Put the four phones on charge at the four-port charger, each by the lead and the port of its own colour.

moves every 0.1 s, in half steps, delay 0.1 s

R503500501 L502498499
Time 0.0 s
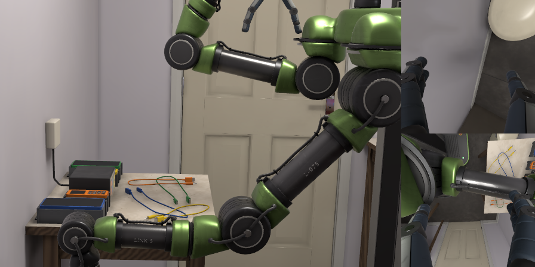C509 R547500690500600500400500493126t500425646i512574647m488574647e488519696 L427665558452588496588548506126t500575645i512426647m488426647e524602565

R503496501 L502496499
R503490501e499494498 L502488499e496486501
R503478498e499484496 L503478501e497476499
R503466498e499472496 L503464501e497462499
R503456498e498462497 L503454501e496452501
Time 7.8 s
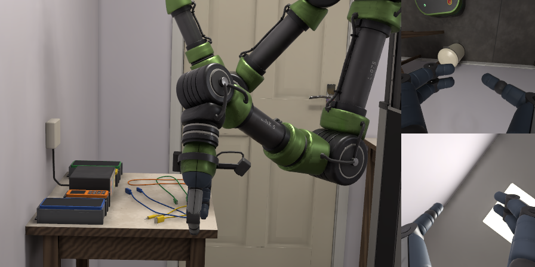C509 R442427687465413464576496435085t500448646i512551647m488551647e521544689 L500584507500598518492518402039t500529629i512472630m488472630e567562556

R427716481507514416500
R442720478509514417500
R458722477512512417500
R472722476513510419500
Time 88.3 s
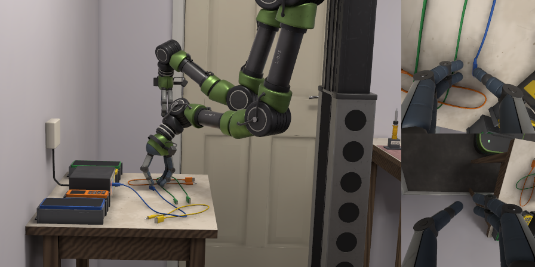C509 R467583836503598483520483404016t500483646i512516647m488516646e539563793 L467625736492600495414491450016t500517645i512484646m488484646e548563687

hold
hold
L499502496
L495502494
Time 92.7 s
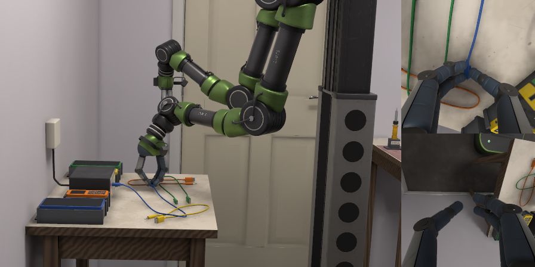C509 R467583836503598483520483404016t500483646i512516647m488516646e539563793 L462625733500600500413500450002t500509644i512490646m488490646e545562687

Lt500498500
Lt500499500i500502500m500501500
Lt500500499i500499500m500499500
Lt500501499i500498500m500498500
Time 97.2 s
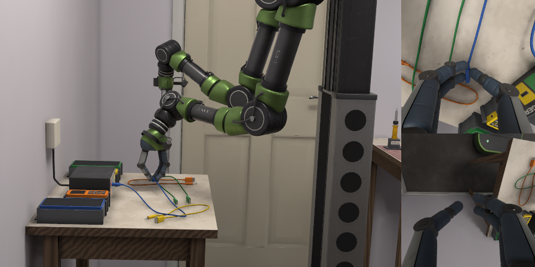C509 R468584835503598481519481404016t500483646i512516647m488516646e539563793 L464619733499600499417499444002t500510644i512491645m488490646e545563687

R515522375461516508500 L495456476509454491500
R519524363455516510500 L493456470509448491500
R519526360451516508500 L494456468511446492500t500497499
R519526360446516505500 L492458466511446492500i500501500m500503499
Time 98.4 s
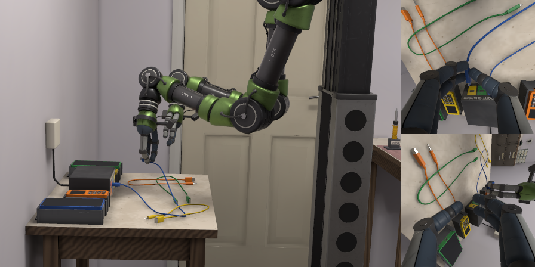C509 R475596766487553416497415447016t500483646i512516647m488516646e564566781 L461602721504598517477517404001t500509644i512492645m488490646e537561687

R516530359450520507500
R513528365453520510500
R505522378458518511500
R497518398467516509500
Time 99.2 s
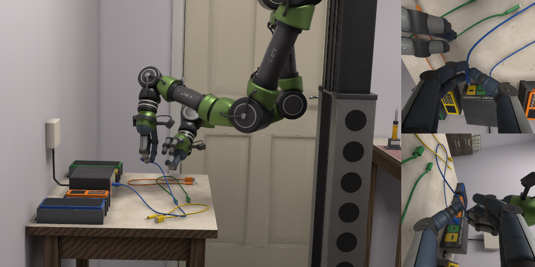C509 R476603727469510405497401491016t500483646i512516647m488516646e577564783 L461602721504598517477517404001t500509644i512492645m488490646e537561687

R501500494498500501500
hold
hold
Li500501499
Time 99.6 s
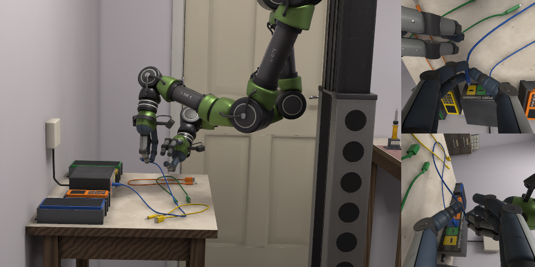C509 R475603725469509405497400492016t500483646i512516647m488516646e577564783 L461602721504598517477517404001t500509644i512492645m488490646e537561687

hold
hold
R500500497506506505500 Li500501500
R501502494514514509500
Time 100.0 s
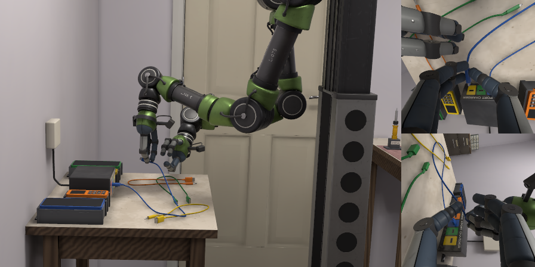C509 R475603725469509405497400492016t500483646i512516647m488516646e577564783 L461602721504598517477517404001t500509644i512493645m488490646e537561687

R502504493523524515500
R503506490531534522500
R505506489536538526500
R503506488537540527500
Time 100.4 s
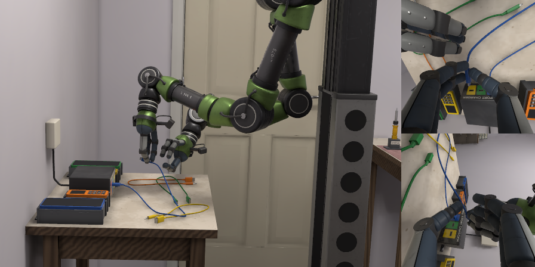C509 R475604724457517411503402480016t500483646i512516647m488516646e583563786 L461602721504598517477517404001t500509644i512493645m488490646e537561687

R503504488536540528500
R501506487536540528500
R497506485533536528500
R490504483529534526500
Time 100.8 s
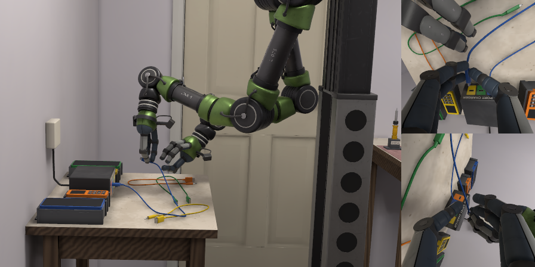C509 R475606723435526429510410457016t500483646i512516647m488516646e587561797 L461602721504598517477517404001t500509644i512493645m488490646e537561687

R485502483520524517500
R483502483510514510500
R483504487
R487504489t500501500i500499500
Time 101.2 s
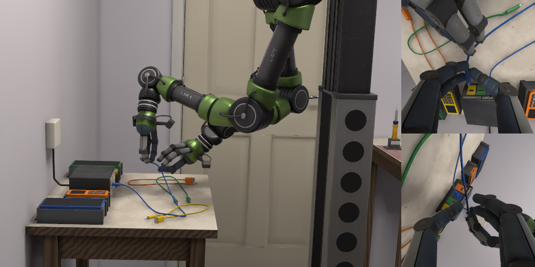C509 R472607720422527443513418444016t500483646i512516647m488516646e579562801 L461602721504598517477517404001t500509644i512493645m488490646e537561687

Rm500499500
Rt500504500i500496500m500496500
Rt500505500i500495500
Rt500505500i500495500m500495500
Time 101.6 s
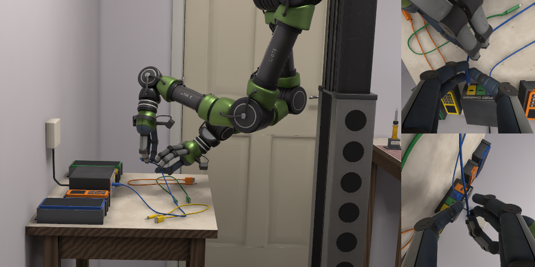C509 R470608719422527444513418444014t500484646i512515647m488515646e578562799 L461602721504598517477517404001t500509644i512493645m488490646e537561687

Rt500505500i500495500m500495500
Rt500505500i500495500m500495500
Rt500505500i500494500m500495500
R502498499t500506500i500494500m500495500
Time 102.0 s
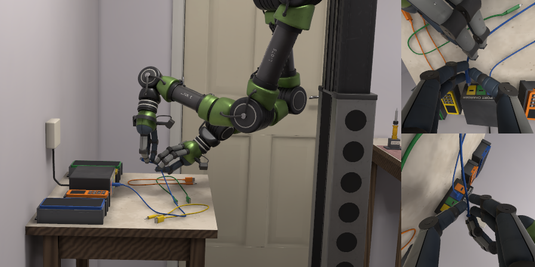C509 R470608719422527444513418444002t500490646i512509647m488509647e578562799 L461602721504598517477517404001t500509644i512493645m488490646e537561687

Rt500506500i500494500m500495500
Rt500507499i500493499m500494500
Rt500502498m500493499
Rt500507497i500494497m500495498
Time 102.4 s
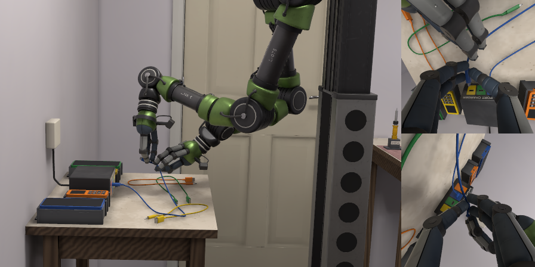C509 R470608719422527444513418444000t500492647i512506649m488507648e578562799 L461602721504598517477517404000t500509644i512493645m488490646e537561687

Rt500510496i500492497m500494497
Ri500493497
hold
hold
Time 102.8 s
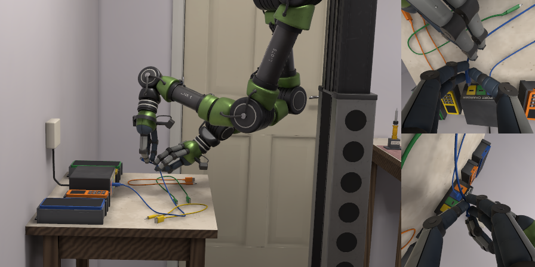C509 R470608719422527444513418444000t500493647i512505648m488506648e578562799 L461602721504598517477517404000t500509644i512493645m488490646e537561687

Lt500499500m500502500
Lt500499500m500501500
Lt500501500i500498500m500499500
Lt500503500i500497500m500497500
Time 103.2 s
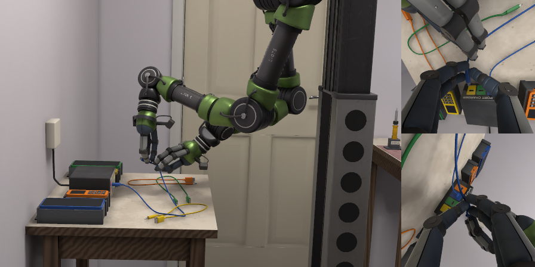C509 R470608719422527444513418444000t500493647i512505648m488506648e578562799 L461602721504598517477517404001t500510644i512493645m488490647e537561687

Lt500504499i500495500m500496499
Lt500504500
Lt500503501i500495501m500497500
Lt500503501i500496501
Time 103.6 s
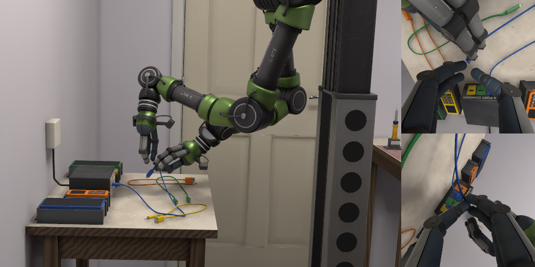C509 R470608719422527444513418444000t500493647i512505648m488506648e578562799 L461602721504598517477517404009t500514644i512489645m488487646e537561687

L502496499t500508501i500491501m500493501
L500494500
L499488498504500499500
L496484495513500498500
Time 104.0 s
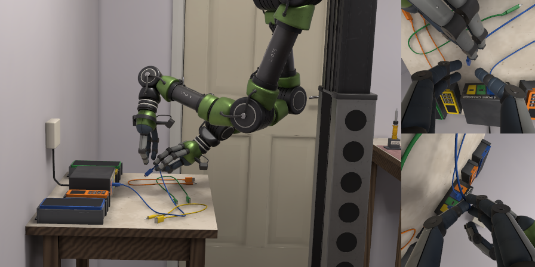C509 R470608719422527444513418444000t500493647i512505648m488506648e578562799 L461602721504598517477518404023t500521645i512481646m488481647e536561687

L496484488525500494500
L497490482540500491500
L497496480551500488500
L499500478557498486500
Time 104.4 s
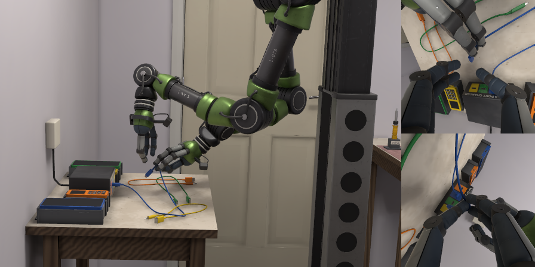C509 R470608719422527444513418444000t500493647i512505648m488506648e578562799 L460599719508594533478534408025t500522645i512479646m488479647e536561684

L499500478559500486500
L499502478559500486500
L500502480553500488500
L501502484543498491500
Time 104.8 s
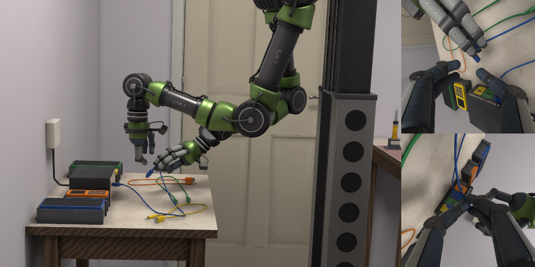C509 R470608719422527444513418444000t500493647i512505648m488506648e578562799 L459599716515577563483564425025t500522645i512479646m488479647e537562678

L502500489530498493500
hold
hold
hold
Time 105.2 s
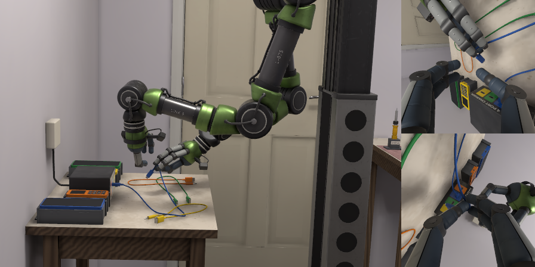C509 R470608719422527444513418444000t500493647i512505648m488506648e578562799 L459599715517564575486577437025t500522645i512479646m488479647e537562675

hold
hold
hold
L503500500
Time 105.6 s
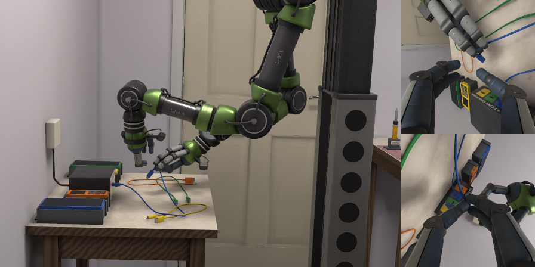C509 R470608719422527444513418444000t500493647i512505648m488506648e578562799 L459599715517564575486577437025t500522645i512479646m488479647e537562675

hold
hold
R502498499500498500500 L503500498502496493500t500499500i500501500m500502500
R502498499500494500500 L504504495508490484500t500492498i500506499m500507498
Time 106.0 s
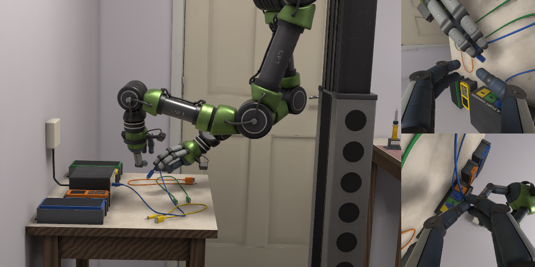C509 R470608719422527444513418444000t500493647i512505648m488506648e578562799 L459600715517564575486577437025t500522645i512479646m488479647e537562675

R502498499500488500500 L506506491513480471500t500497499i500502500m500503499
R500498497500484500500 L506510488519472461500t500490497i500507498m500508498
R500496497500480500500 L508512484520468456500t500502501i500499501m500498501
R500496497500480500500 L508512484520466453500
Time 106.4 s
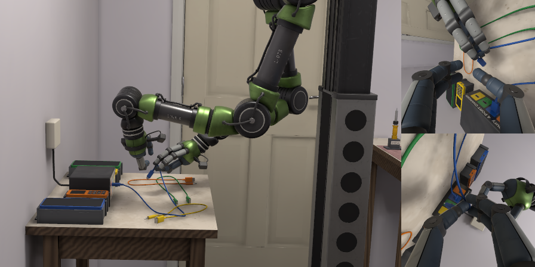C509 R470608719426527438516418445000t500493647i512505648m488506648e579562798 L460601714518555582507582443013t500515643i512484645m488485645e535561674

R499496498500480500500 L508512484520466453500
R500496497501480502500 L509512486520468453500
R500496497501480502500 L509510489517476465500
R500496497500482500500 L505506494510486480500
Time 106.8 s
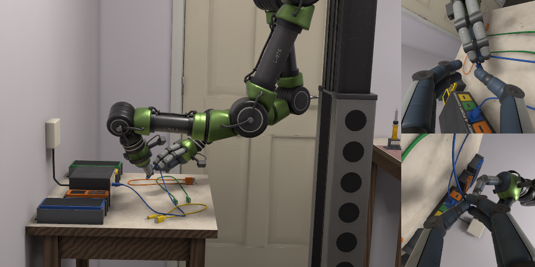C509 R470607718434527430523418447000t500493647i512505648m488506648e580562797 L461603711514540591540581458020t500519645i512482647m488482647e533561671

R500496500500488500500
hold
hold
R502500499
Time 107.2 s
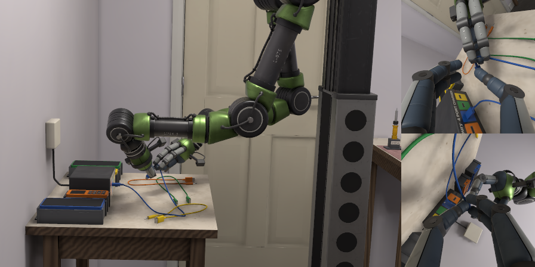C509 R470607718439527426526418449000t500493647i512505648m488506648e581562795 L461603711512536592546580462020t500519645i512482647m488482647e532560670

hold
hold
hold
hold
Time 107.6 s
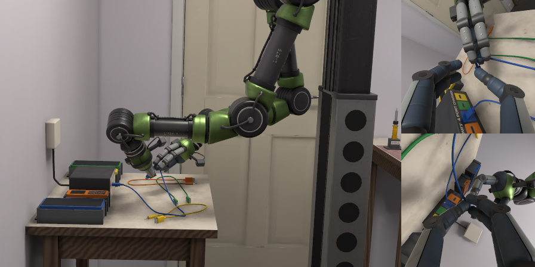C509 R470607717439527426526418449000t500493647i512505648m488506648e581562795 L461603711513536592546580462020t500519645i512482647m488482647e532560670

R500500507500494500500 L503504508504494495500
R501500514500488500500 L506510515507486490500
R500500527500482500500 L508518524513474481500
R499498536500476500500 L510522530517466473500
R497498540500472500500 L511524532519460469500
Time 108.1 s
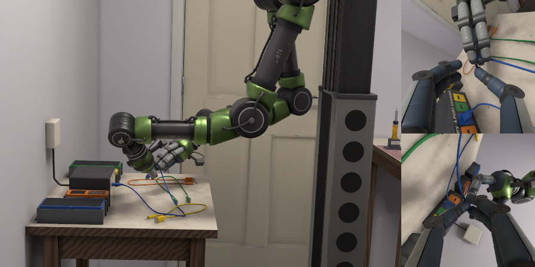C509 R470607719443527422529418450000t500493647i512505648m488506648e582562794 L462605713508533594553579468020t500519645i512482647m488482647e534561670

R497496540498472501500 L512524531520460466500
R498498534500476503500 L512524526518460464500
R497498527501482502500 L509522523518462464500
R499498516501488502500 L507518517516468468500
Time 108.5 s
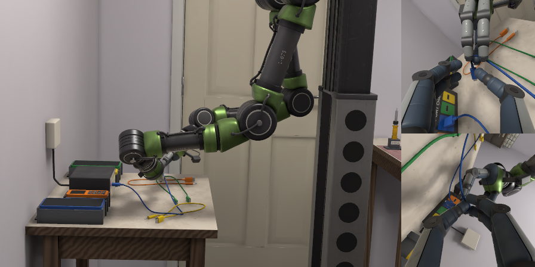C509 R469607726456527414537418456000t500493647i512505648m488506648e583563788 L463609718491522597572569491020t500519645i512482647m488482647e539562670

L507514512513476473500
L505508506507486485500
hold
L503502500502498499500
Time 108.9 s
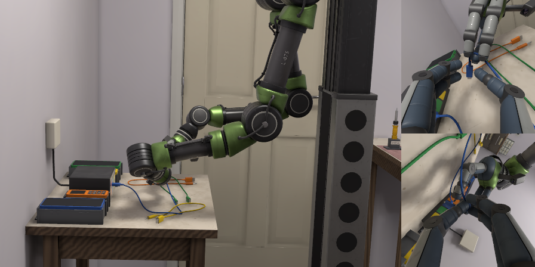C509 R469607728460527412539419457000t500493647i512505648m488506648e582563786 L463611721479517596582556509020t500519645i512482647m488482647e542563670

hold
hold
hold
L500498510496500498500
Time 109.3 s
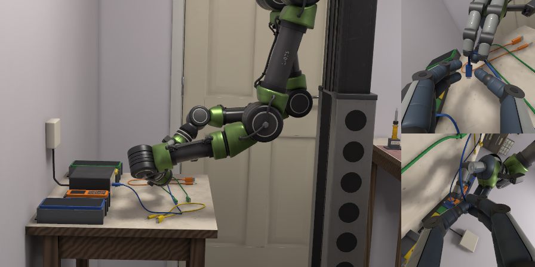C509 R469607728460527412539419457000t500493647i512505648m488506648e582563786 L463612721478516596583555510020t500519645i512482647m488482647e542563670

L499500518492502493500
L498500524490502490500
L499502526492502489500
L499500518
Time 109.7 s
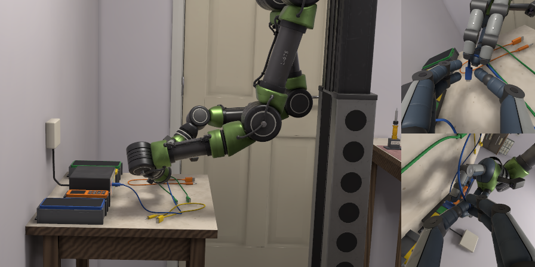C509 R469607728460527412539419457000t500493647i512505648m488506648e582563787 L463612724479521596585552507020t500519645i512482647m488482647e541563671

L500500510
hold
Li500501500
Lt500497499i500503499m500503499
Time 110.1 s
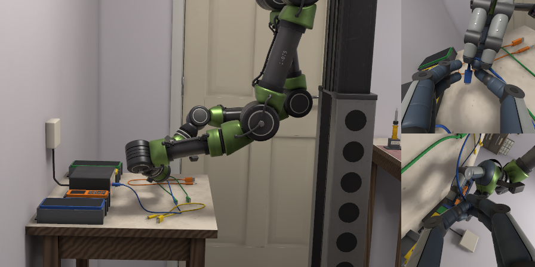C509 R469607728460527412539419457000t500494647i512505648m488506648e582563787 L463612726480523595586550506020t500519645i512482647m488482647e540563672

Lt500498500i500504500m500503500
Lt500496500i500505500m500505500
Li500504500
Lt500496500i500505500m500505500
